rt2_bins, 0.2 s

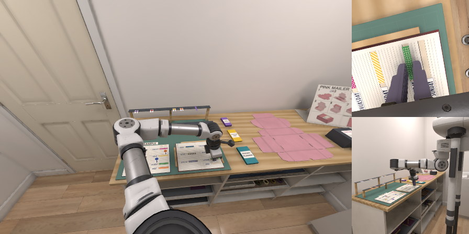R 617 -248 874, 0 -21 -98, -100 -2 1, 10. Base. Camera 255 -6 1476, 78 -5 -63, -7 -100 0

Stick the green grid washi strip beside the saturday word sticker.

0 128 128 126 128 128 128 216 128 128 128
